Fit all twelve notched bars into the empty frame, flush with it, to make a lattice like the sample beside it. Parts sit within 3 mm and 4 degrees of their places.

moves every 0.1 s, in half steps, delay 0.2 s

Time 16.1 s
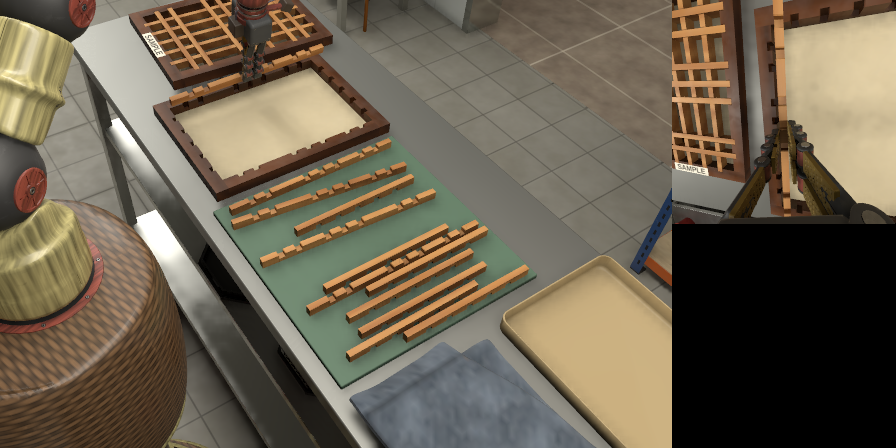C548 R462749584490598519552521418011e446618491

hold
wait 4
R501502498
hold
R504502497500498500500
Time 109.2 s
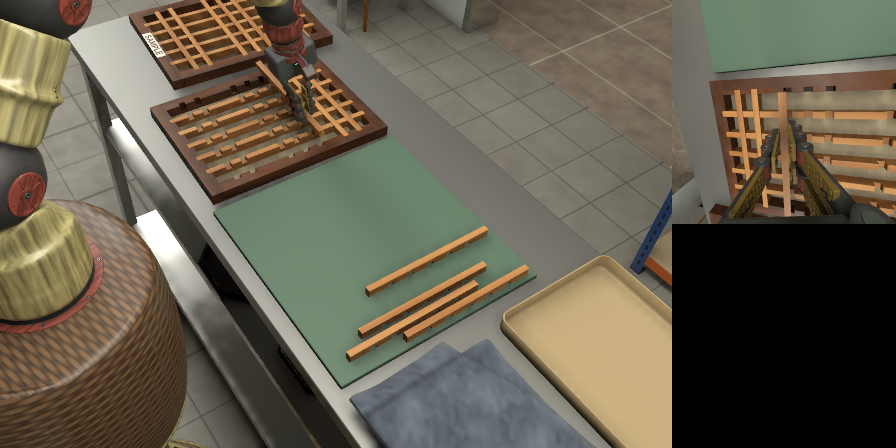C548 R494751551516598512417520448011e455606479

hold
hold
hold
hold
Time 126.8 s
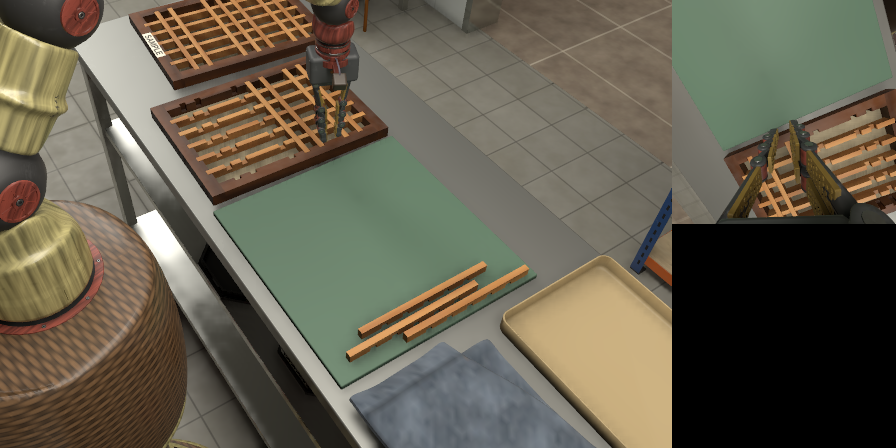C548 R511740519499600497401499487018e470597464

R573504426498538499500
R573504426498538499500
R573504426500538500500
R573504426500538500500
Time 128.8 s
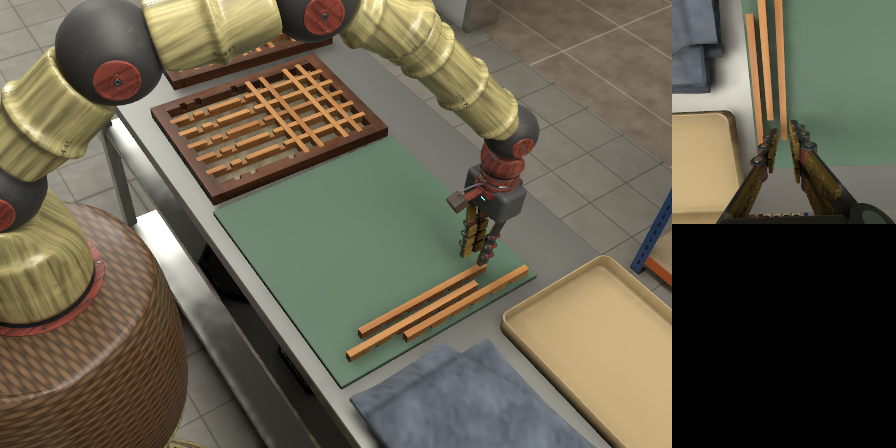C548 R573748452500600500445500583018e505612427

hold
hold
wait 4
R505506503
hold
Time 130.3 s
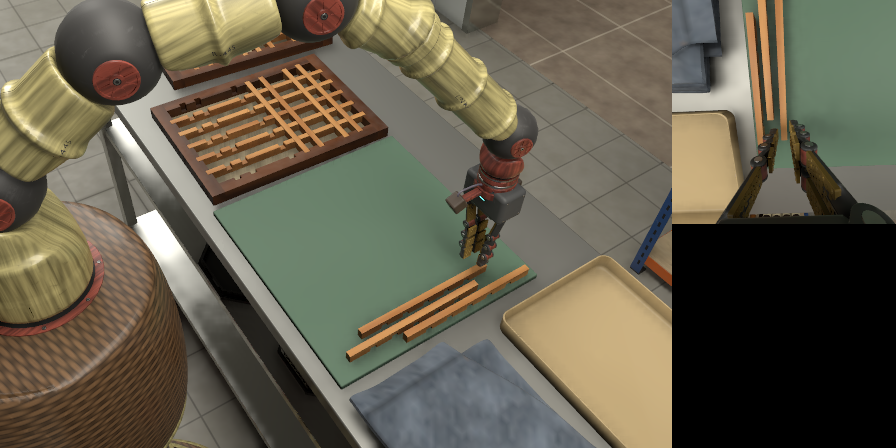C548 R573749452500600500444500583018e505612427

R510548503
R508536502
R504530500
R503530499
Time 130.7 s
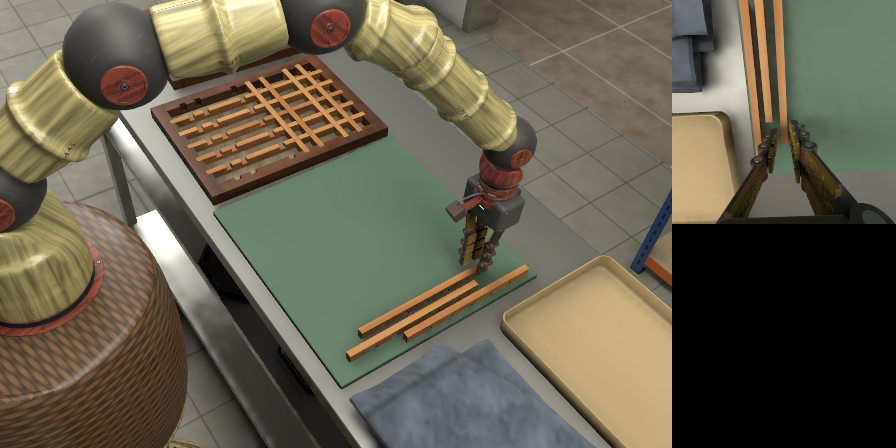C548 R574756453500600500445500584018e508618428

R504518500
hold
R504504502500500500482
hold
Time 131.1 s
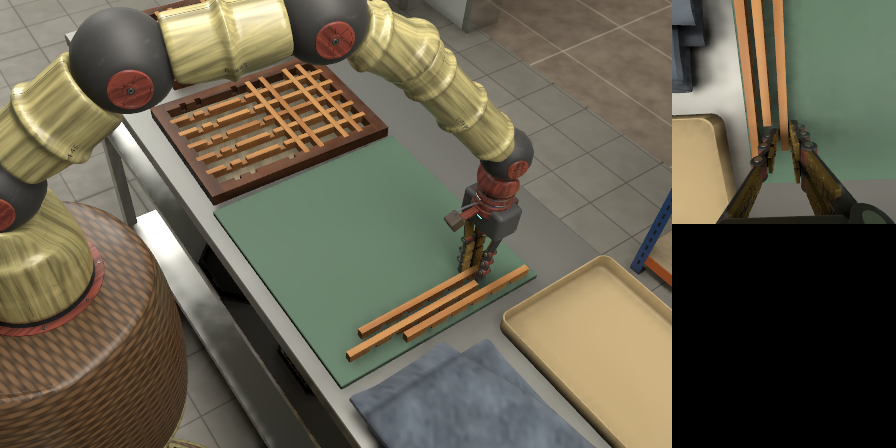C548 R574759453500600500445500584018e508621428

hold
R506504501
hold
hold
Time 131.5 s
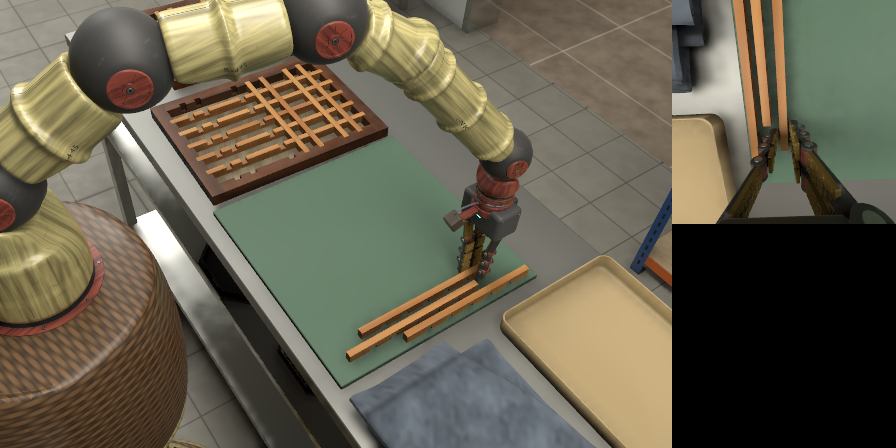C548 R574760453500600500445500584016e508621428

hold
hold
hold
hold
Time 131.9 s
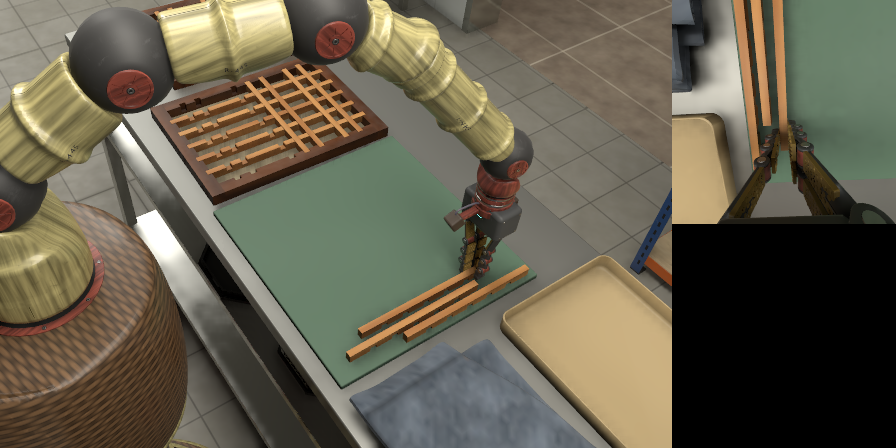C548 R574760453500600500445500584011e508621428

R504502502
R502500505
R499502511
R496504512
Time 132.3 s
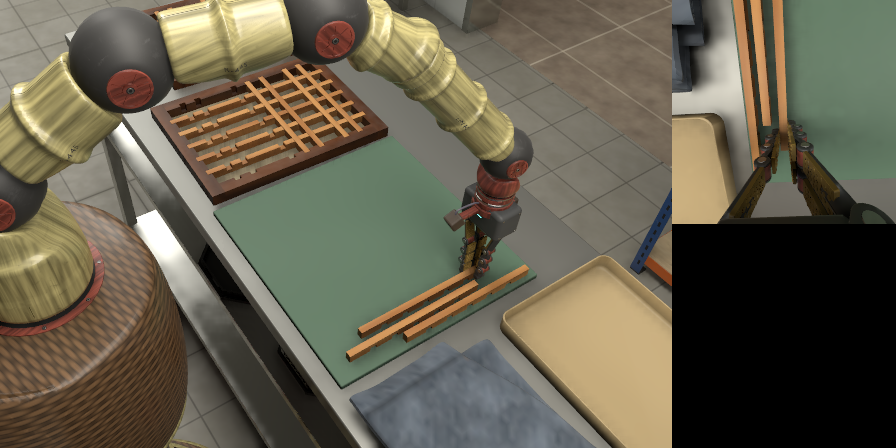C548 R574759453500600500445500584011e508620428

R496504512
R500506509
R502506505
R504506502
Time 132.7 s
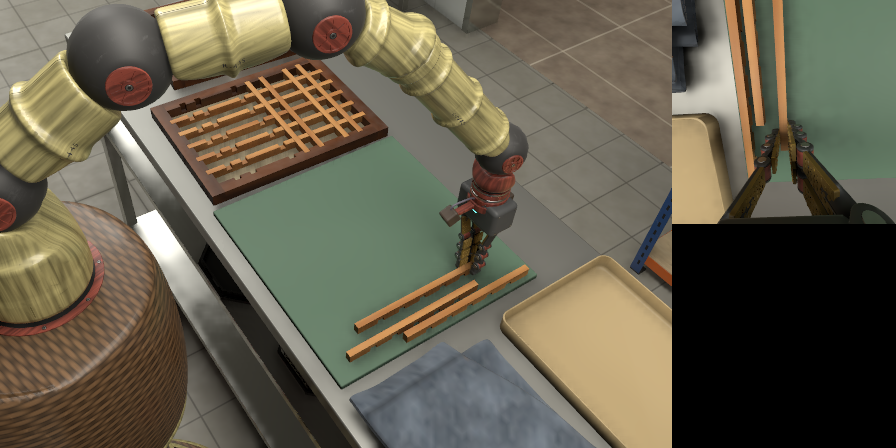C548 R572759456500600500445500584011e507620429

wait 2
R504506502500500500510
R504506502500500500507
hold
R504504500
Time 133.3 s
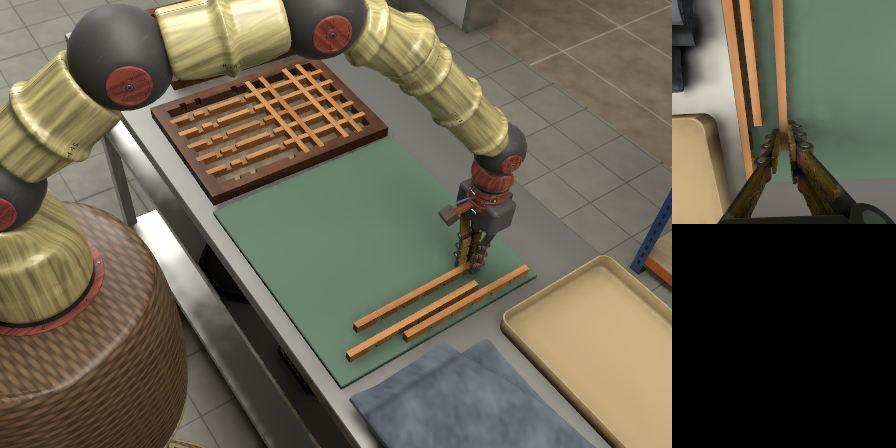C548 R572760456500600500445500584011e507620430

hold
hold
R504494500
R504476500
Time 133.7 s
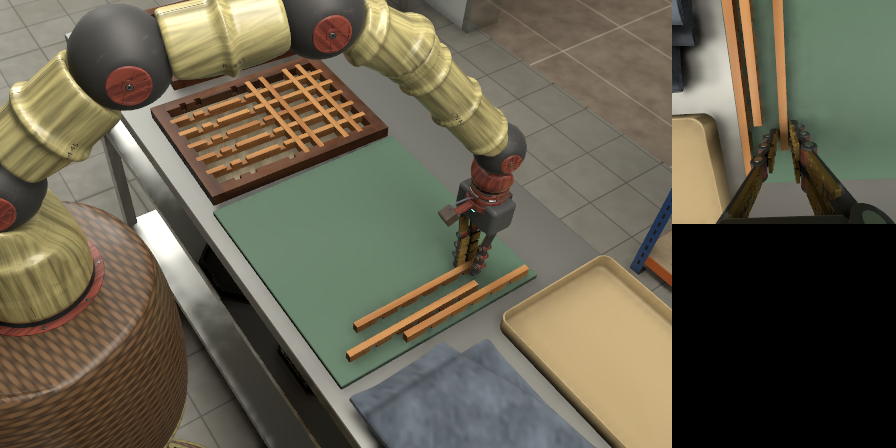C548 R572759456500600500445500584018e507620430

R497454496
R482434486
R462434473
R442452460
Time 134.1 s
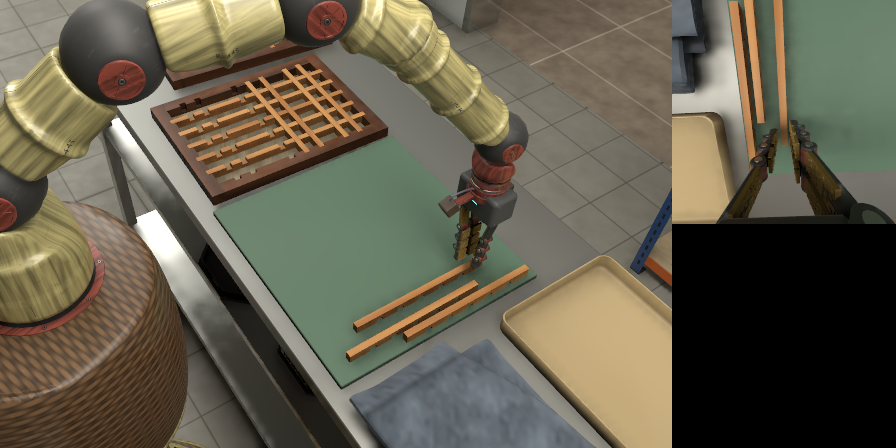C548 R570750455501600500445500584018e504611428

R427478450
R422492447
R420504446
R422508447
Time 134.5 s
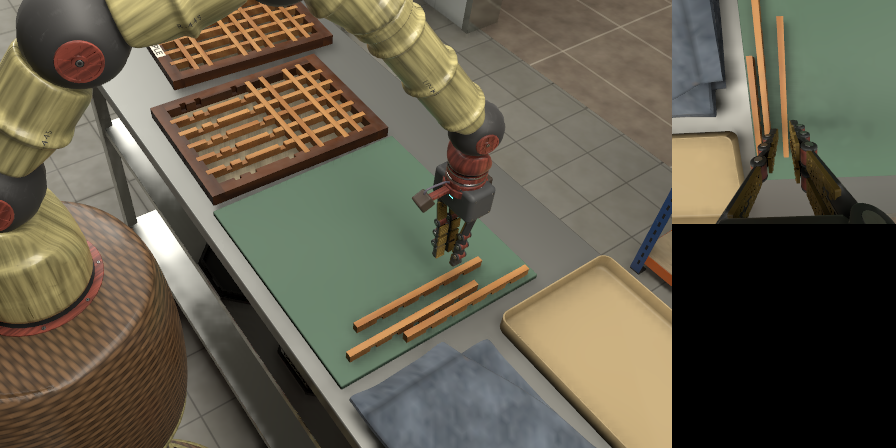C548 R552742443501600500445500584018e495596422

R429516451
R440522459
R459528471
R482530486
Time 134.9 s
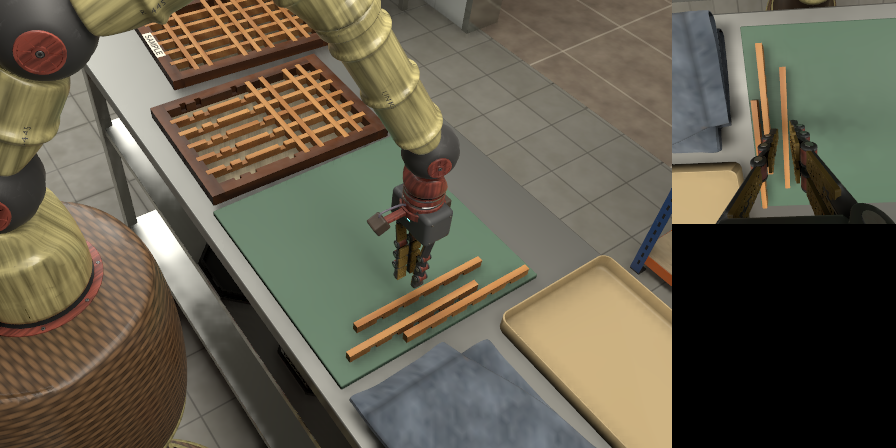C548 R539744434501600500445500584018e489590417

R497524496
R502514501
hold
hold
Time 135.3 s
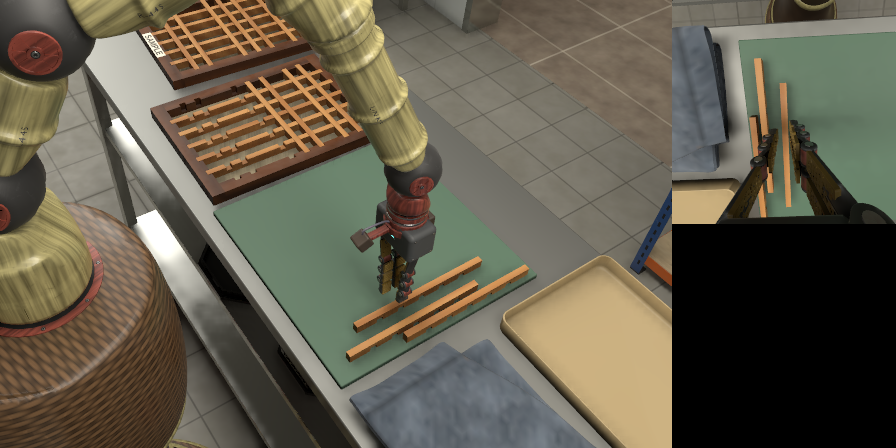C548 R536748432500600500445500584018e490592417

hold
hold
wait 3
R494526494
R487546491
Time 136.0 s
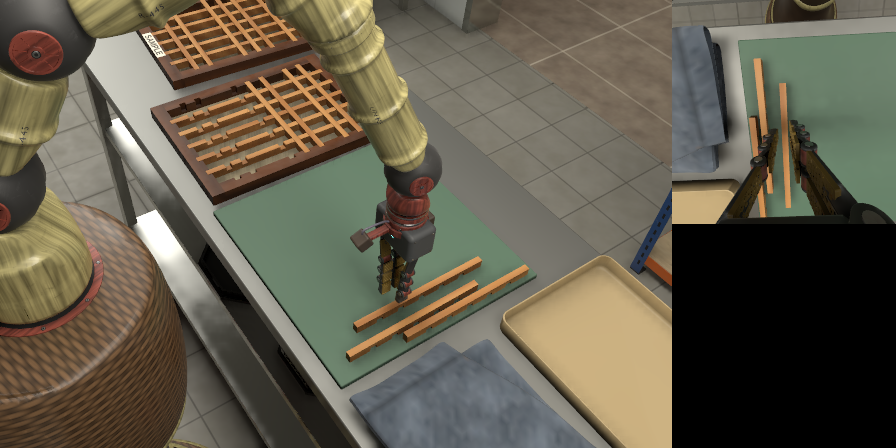C548 R536748432500600500445500584018e490592417

R487548491
R497534496
R501526498
R501520498
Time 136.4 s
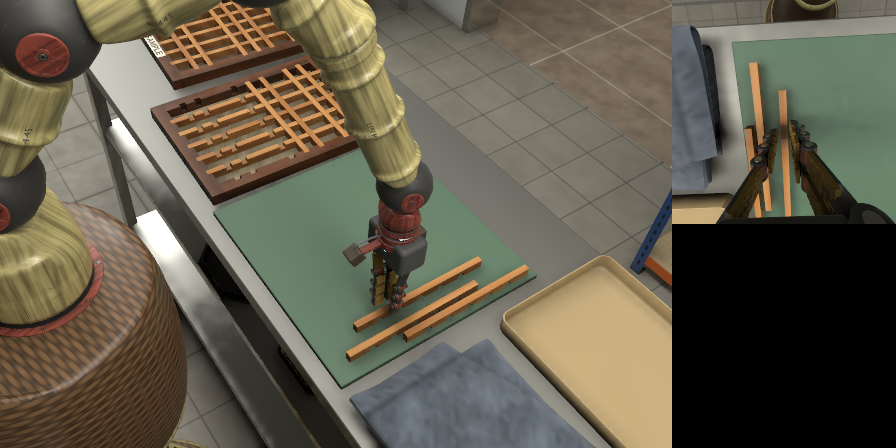C548 R533757430500600500445500584018e493596417

R503512499
hold
hold
R504504500500500500482
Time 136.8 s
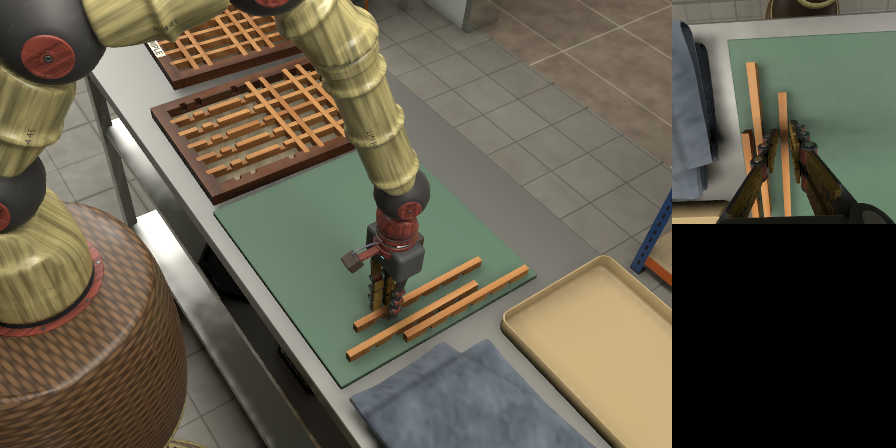C548 R532759430500600500445500584018e494598417

hold
hold
hold
hold
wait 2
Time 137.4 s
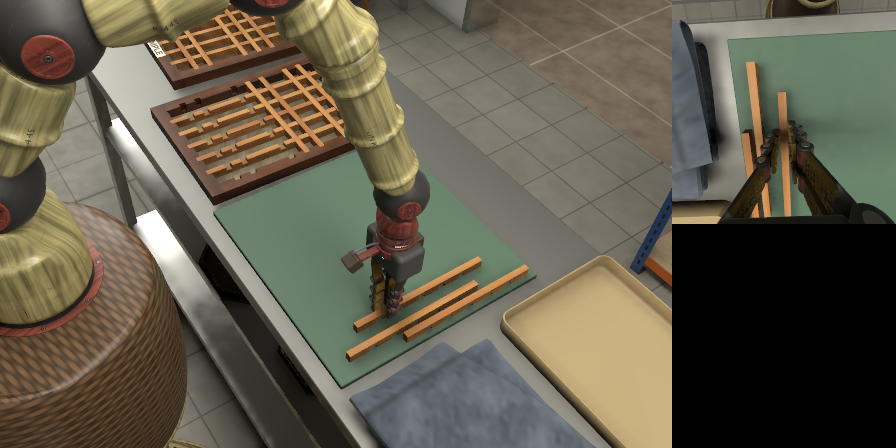C548 R533759430501600500445500584012e494598417

hold
hold
hold
R504480500
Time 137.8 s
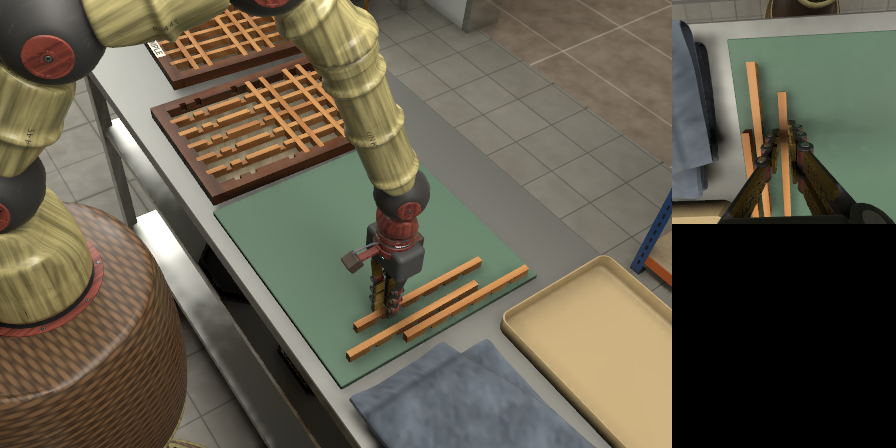C548 R533759430500600500445500584011e494598417

R503454504
R495432522499492502500
R482426543499484502500
R474438566499474502500
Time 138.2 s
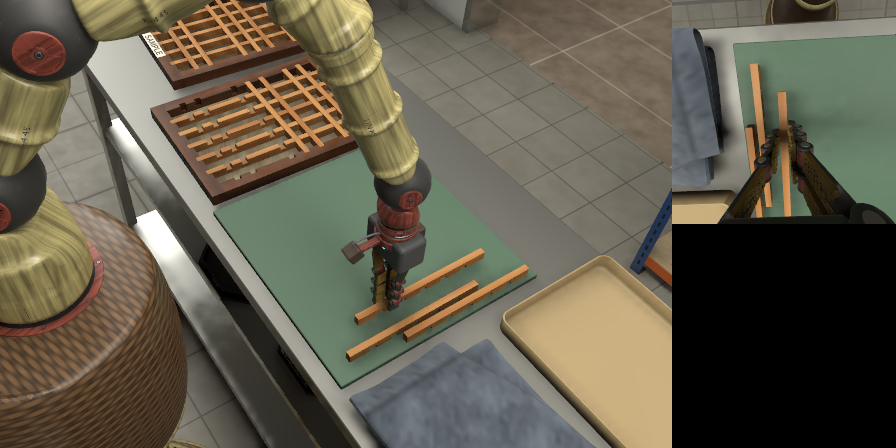C548 R532750432500600500443500582011e489591417

R465462583501464503500
R462482593501460503500
R459492594502462501500
R459500594502462501500
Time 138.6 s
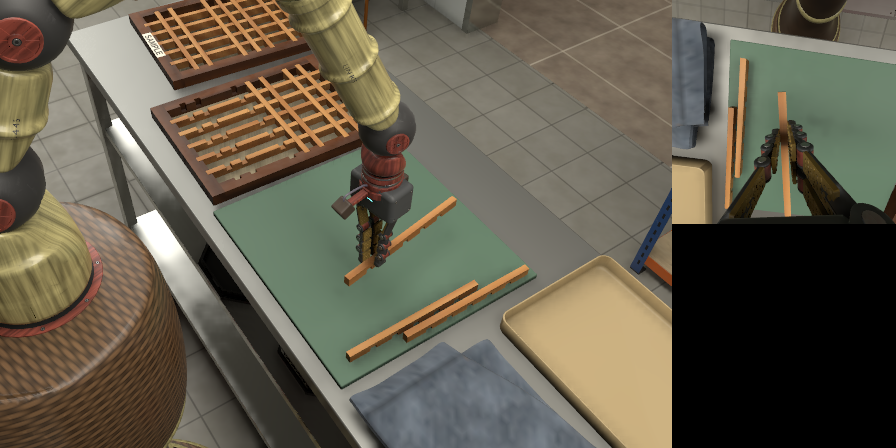C548 R523739451500600499423501564011e480583425

R459502594502460501500
R459504594500460500500
R458504596501462498500
R457504595501462498500
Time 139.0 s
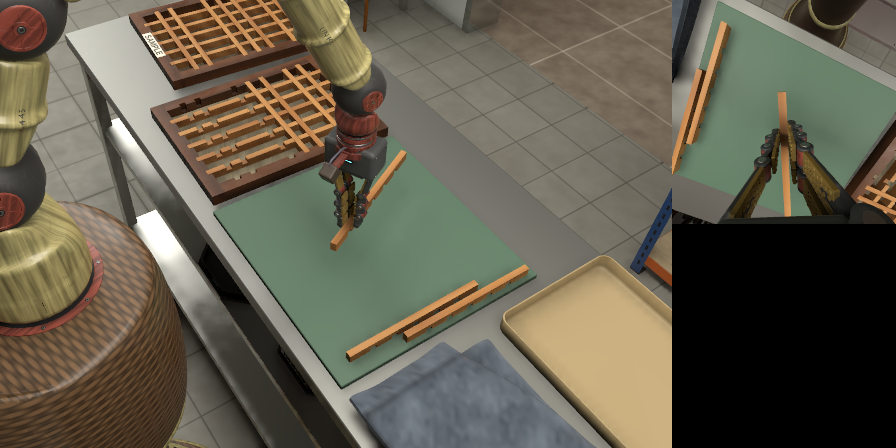C548 R514738468501600499409501542011e473583437

R458504593500462496500
R458504591501462494500
R460504592502462492500
R460504592502462492500
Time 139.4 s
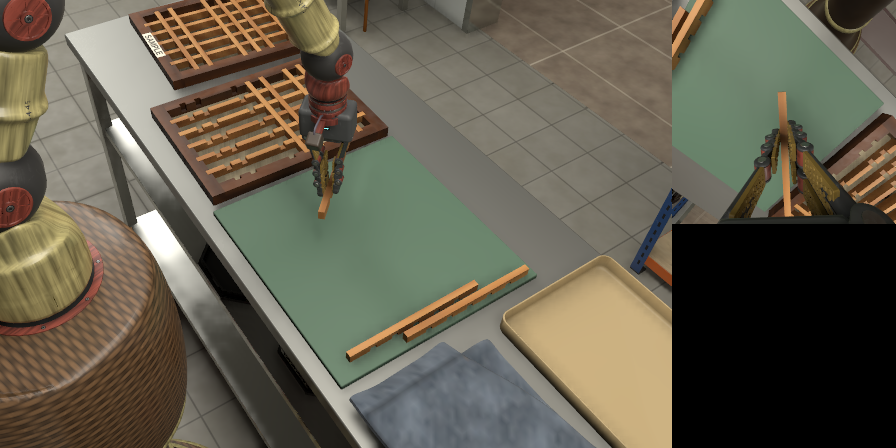C548 R504739488505600499401505515011e465584448

R458504591502462492500
R458504591502462492500
R458504591504464493500
R459506589504464493500
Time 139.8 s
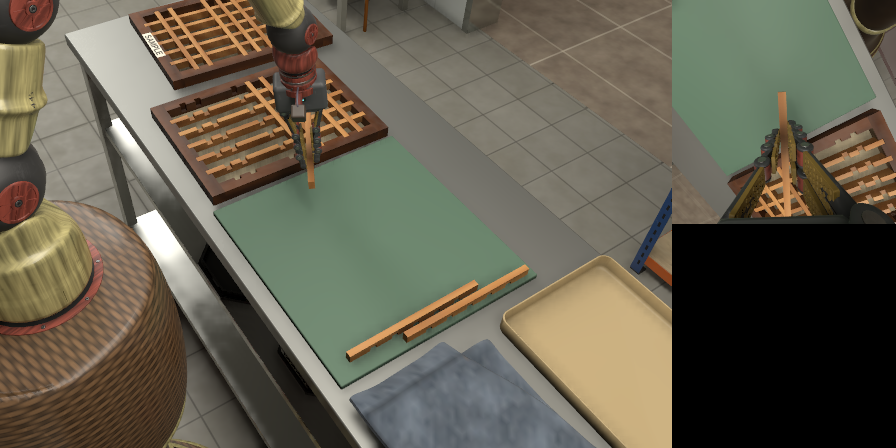C548 R495739508512599502402512487011e457585458

R460508588506462494500
R460516588505462496500
R463524587505464496500
R469538576504472497500
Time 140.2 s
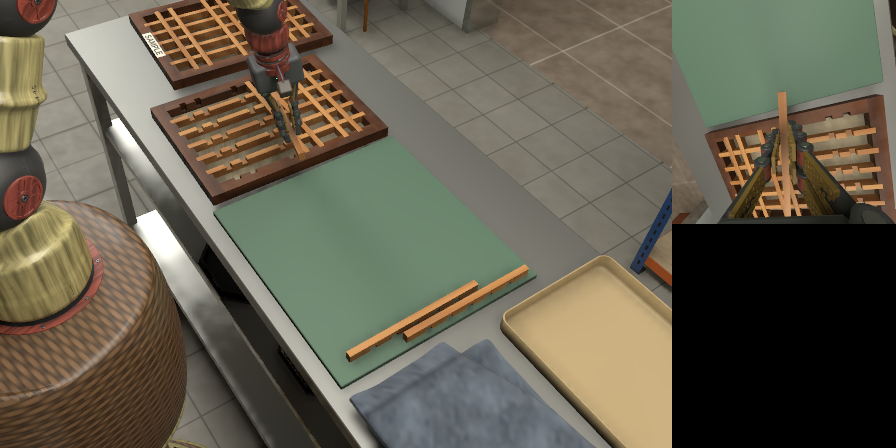C548 R485740527516598508410517461011e450589466

R475548559503482499500
R487546534
R498538512
R504522500
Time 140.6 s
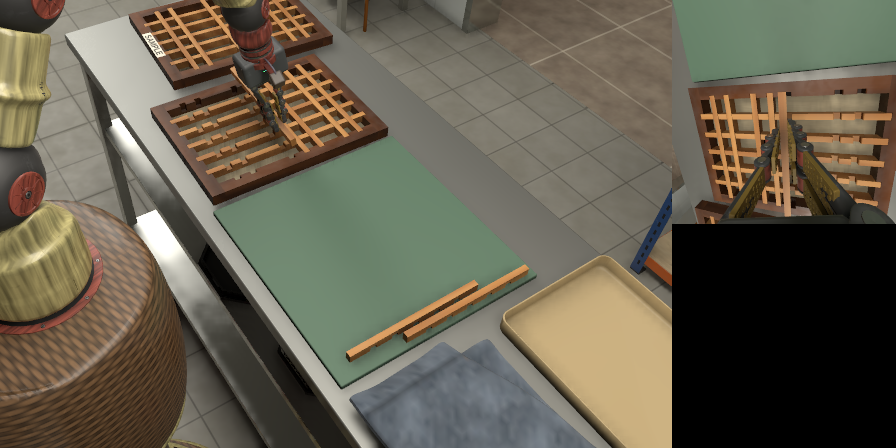C548 R478750541516598511417519448011e448597475

hold
hold
hold
hold
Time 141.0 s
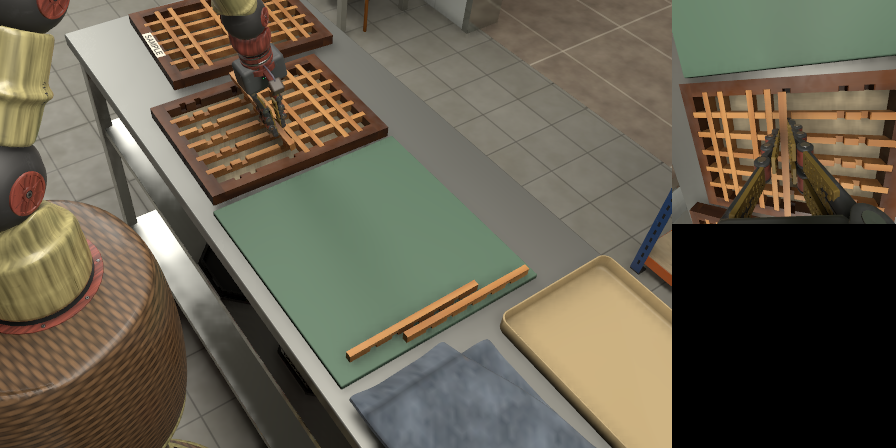C548 R479751540516598512417520448011e448598476

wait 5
R503502499
hold
hold
R504502500
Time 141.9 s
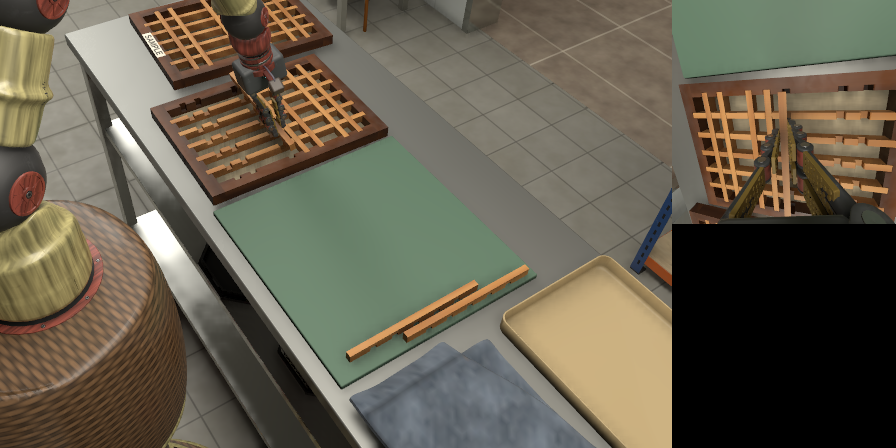C548 R479751540516598512417520448011e448598476

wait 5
R503514499
R504524497
R504524497
R506516501
R507508499
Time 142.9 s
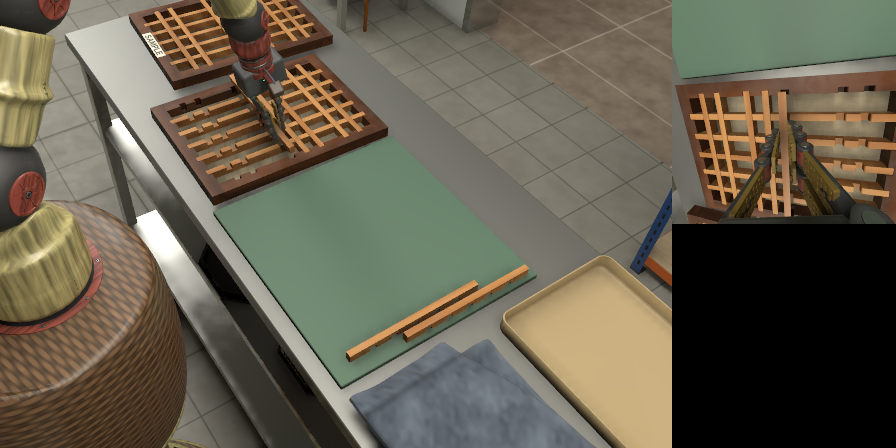C548 R479754539516598511417519448011e449600477

R507506495500500500500
R505504496498500499500
R503504499496500498500
R499506497
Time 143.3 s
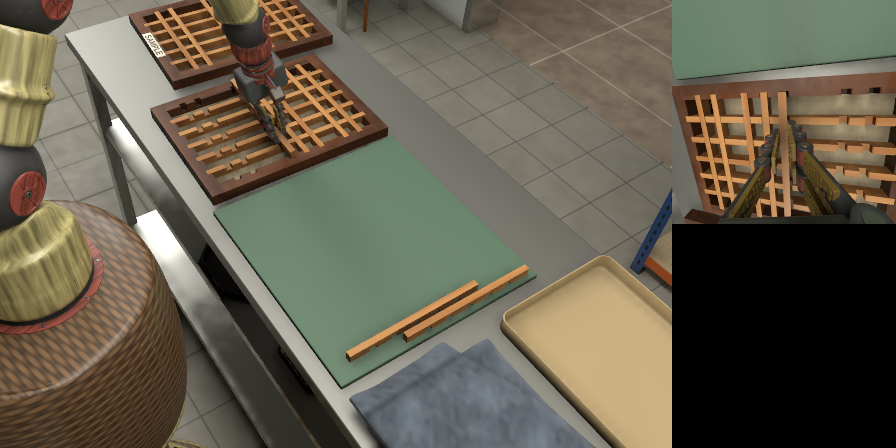C548 R479755539516598512417520448011e449601477

R499506497497500501500
R504508497493500510500
R509510500485500519500
R512512504484500526500
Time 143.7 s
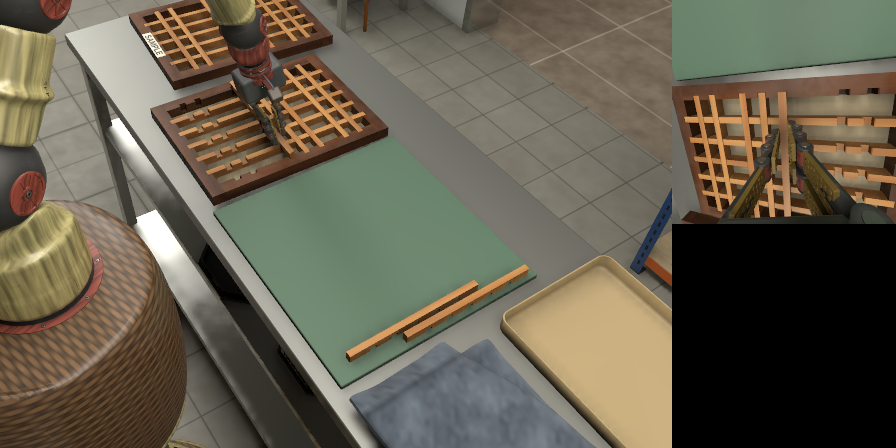C548 R478756539517598510417519448011e449602478

R511512506485500524500
R507510504489500512500
R504508502493500501500
hold
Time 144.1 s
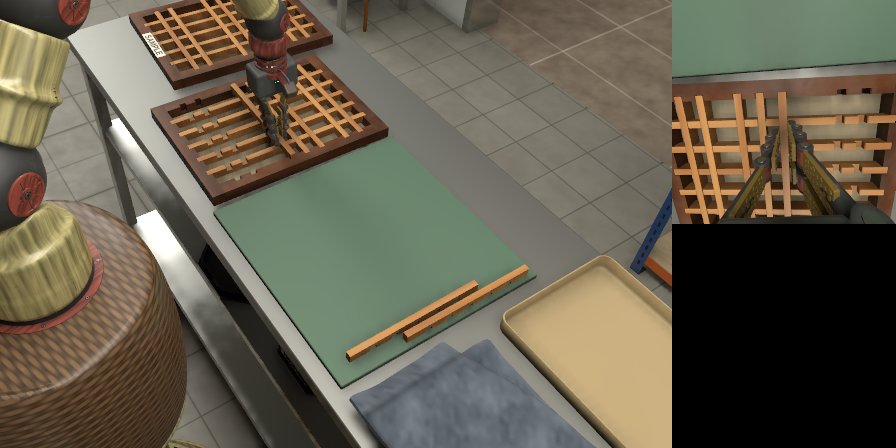C548 R480757540500600498415499447011e455608481

hold
hold
hold
R502502501500500500510
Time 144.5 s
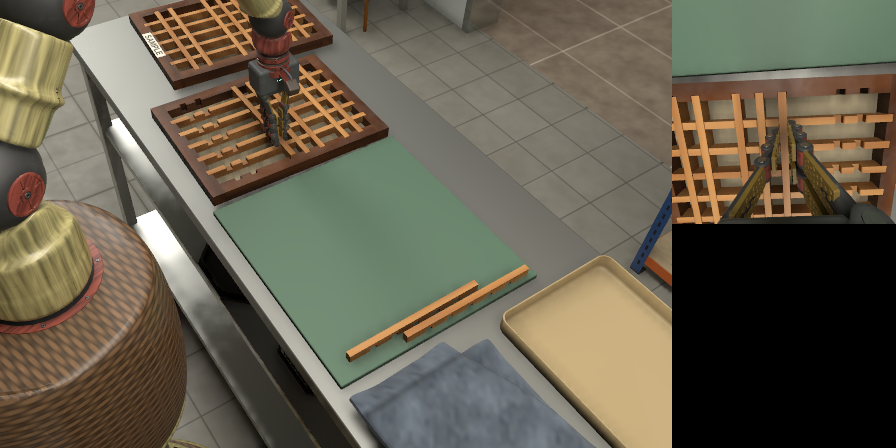C548 R480758540501600496415499447011e455608481

R502502501500500500507
hold
R504504500
hold
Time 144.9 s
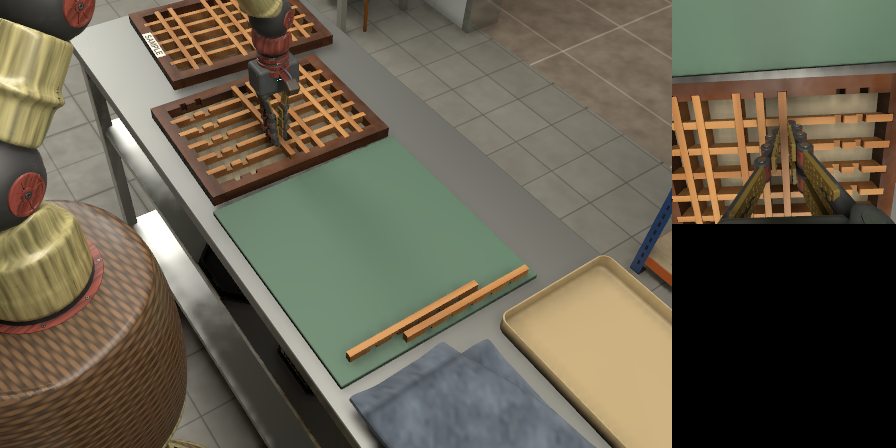C548 R480758540502600497415499447012e454608481

hold
R503492499
R503470499
R509446487499504502500
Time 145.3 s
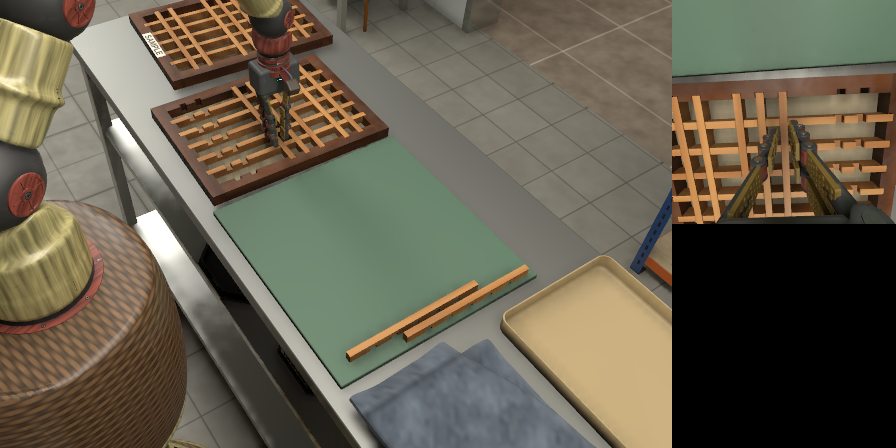C548 R480757540501600496415499447018e454607481

R520432463499510502500
R529438436499520502500
R540456417500530500500
R543478405499536502500
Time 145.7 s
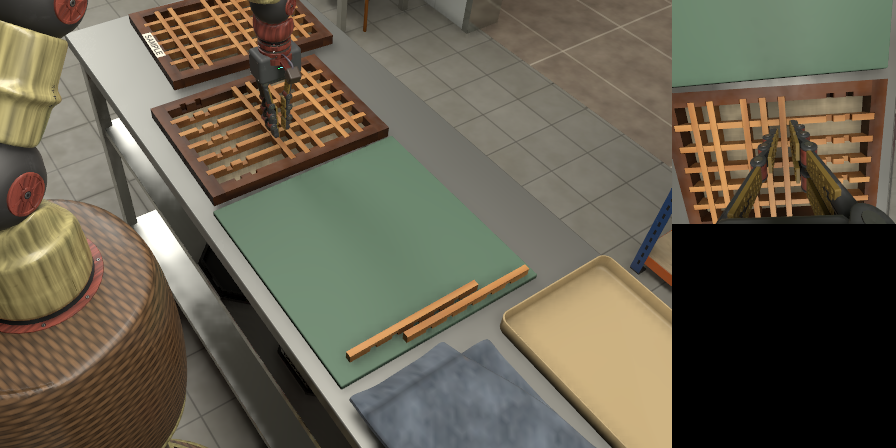C548 R482745535501600497413499451018e455596473

R547492403499538502500
R547500403497540501500
R545504402497538501500
R547502403498538499500
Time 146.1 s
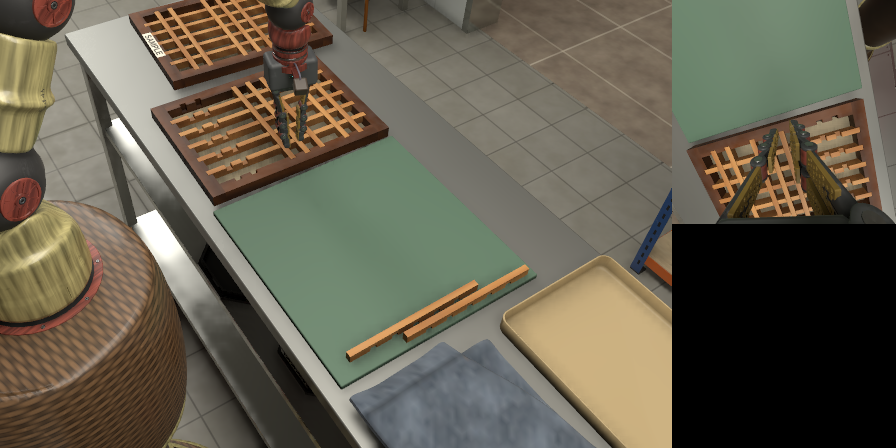C548 R491740514500600497403499476018e460589461

R546504400498538499500
R546504400500538500500
R546504400499538502500
R546504400499538502500
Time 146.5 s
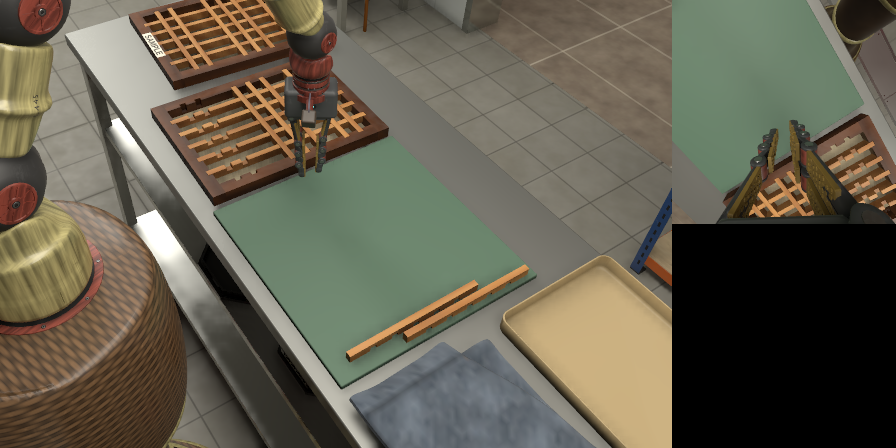C548 R500740492499600497400499505018e467585449

R546504400498538499500
R547504403499538497500
R545504402499538497500
R546504400498538499500
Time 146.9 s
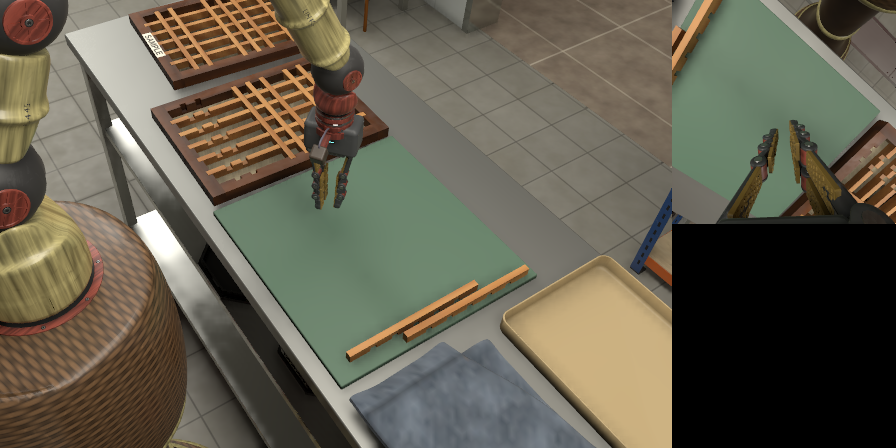C548 R509740470498600499406499533018e473583437

R546504400498536499500
R548506401498536499500
R548506401499538497500
R545510402499538497500
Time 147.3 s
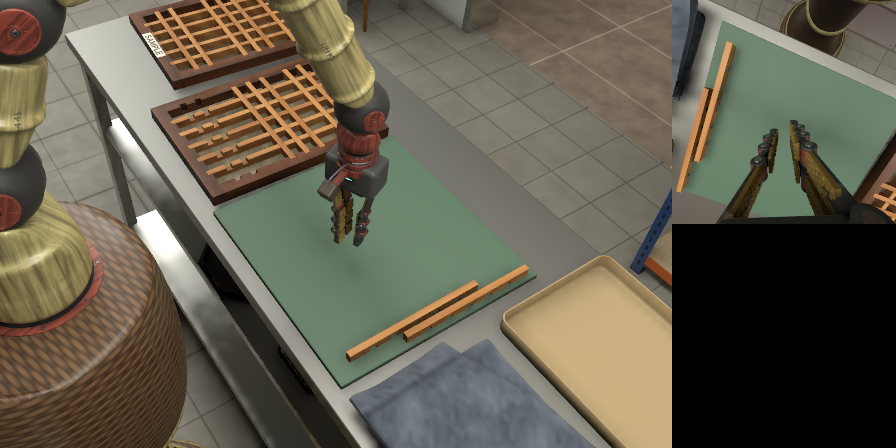C548 R519740449499600500419499558018e479582424

R545512402498538499500
R544520408498532499500
R539530421498522499500
R529536445498512499500
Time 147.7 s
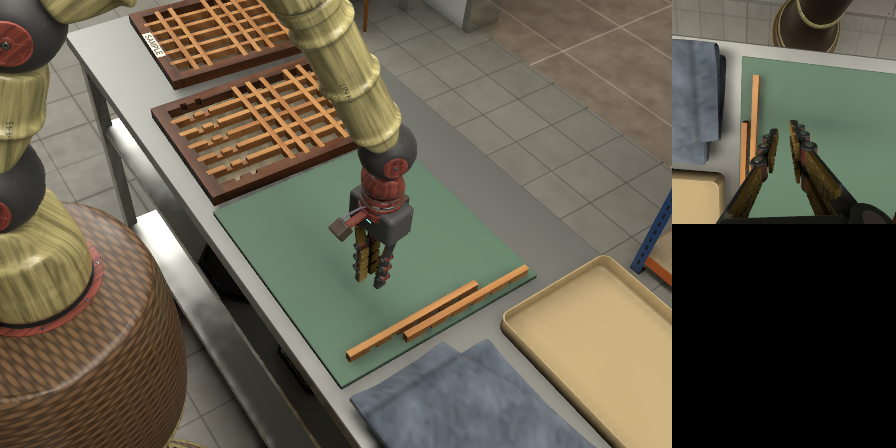C548 R528741427500600501438499579018e484585412

R517536473
R509528491
hold
hold
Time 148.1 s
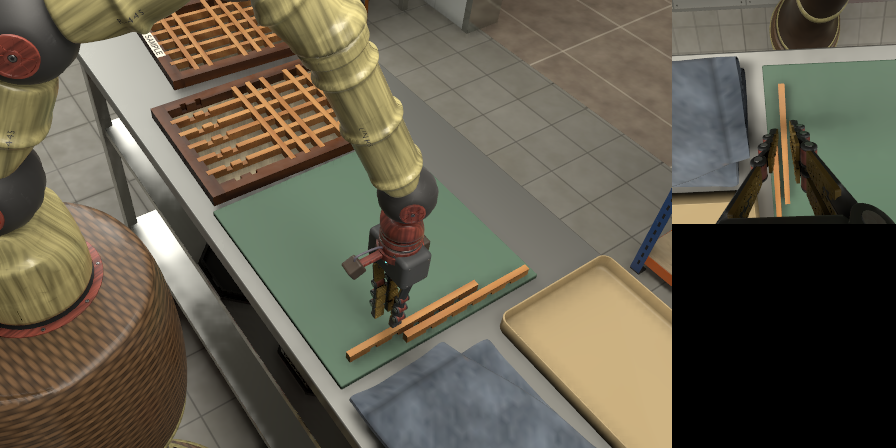C548 R532748417500600501445499583018e489590408

hold
hold
hold
R504504500
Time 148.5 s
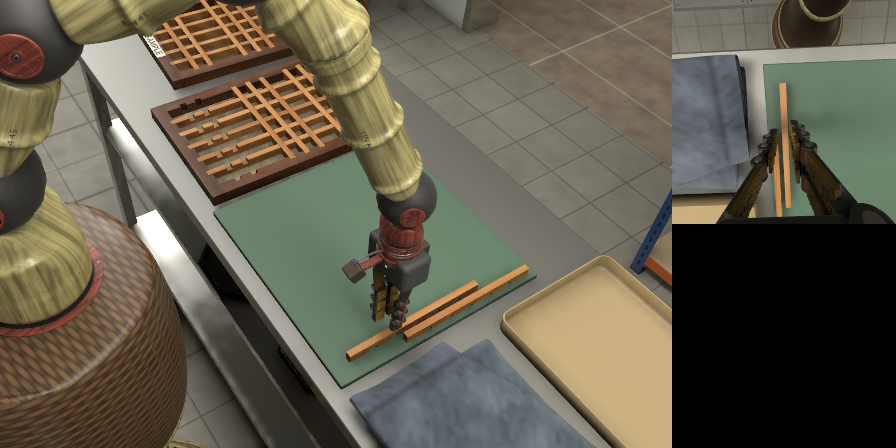C548 R532748417500600500444500583018e489590408

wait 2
R494526494
R487546491
R486548493
R496534495
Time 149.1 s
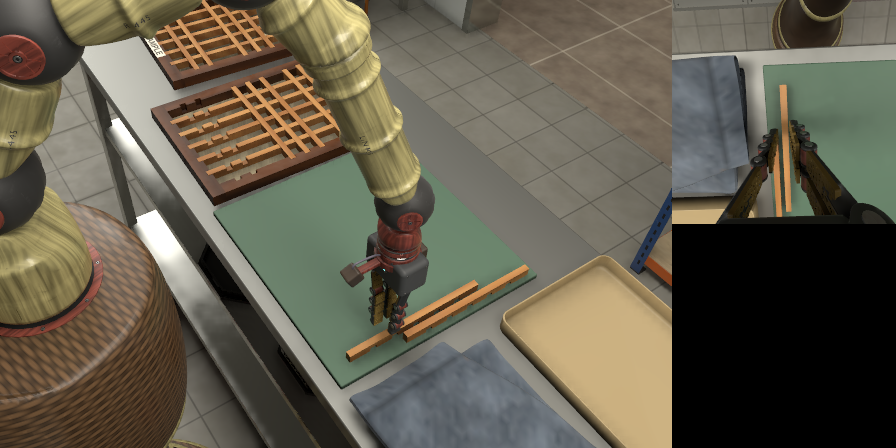C548 R530753416500600500444500583018e491593408

R499526497
R503520499
R504514500
hold
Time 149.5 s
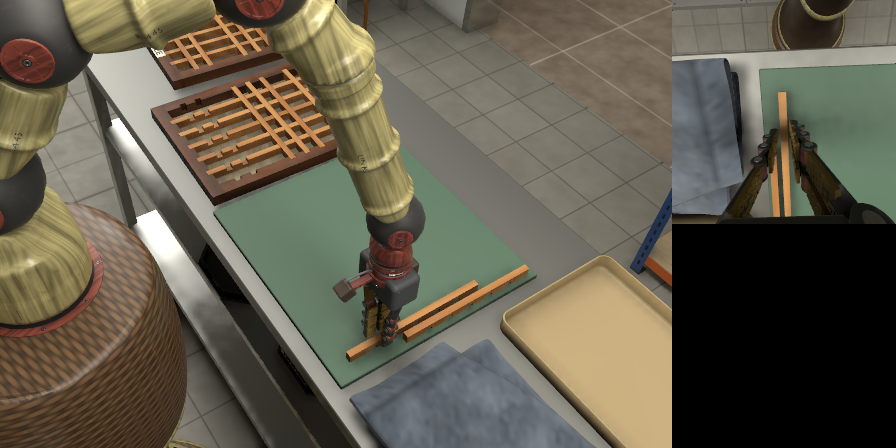C548 R529758416500600500444500583018e493596408

hold
R504502500500500500482
hold
hold
hold
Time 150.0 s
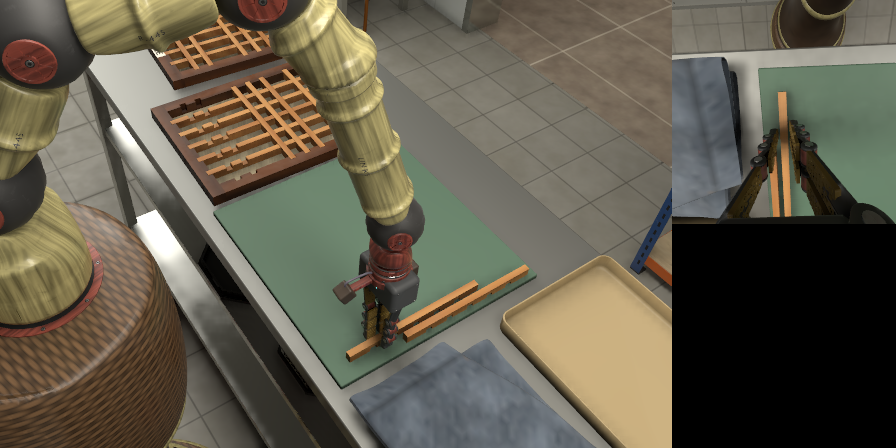C548 R529759416500600500444500583018e493596408

hold
hold
hold
hold
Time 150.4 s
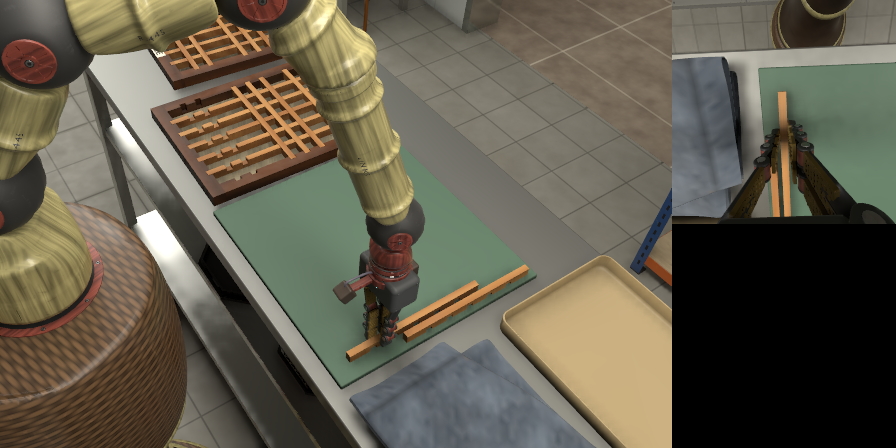C548 R529759416500600500444500583012e493596408

hold
hold
R503482499
R501456503
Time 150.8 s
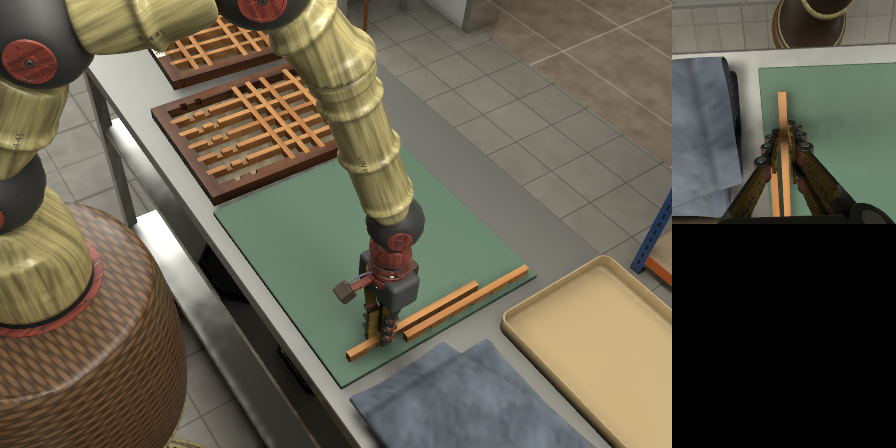C548 R529759416500600500444500583011e493596408

R491432520499492502500
R478424541499484502500
R465438565499474502500
R455460585499466502500
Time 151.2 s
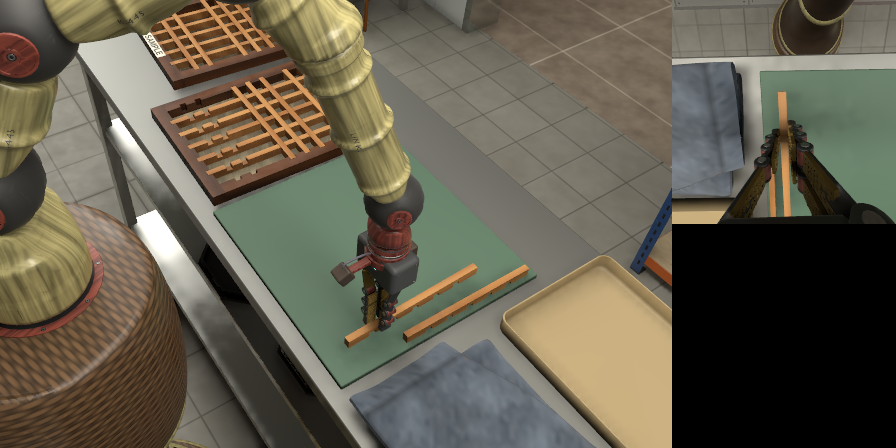C548 R527745420501600500440500580011e485586410

R449482595501462503500
R446492598502460501500
R444500597502460501500
R444502597502462501500
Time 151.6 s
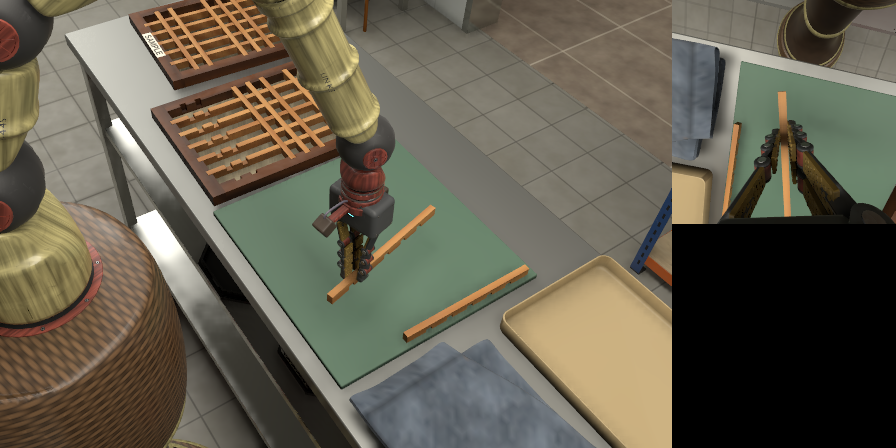C548 R515739439501600499421501561011e475579421

R444504597502462501500
R444506597502460501500
R444506597502460501500
R444504597501462498500
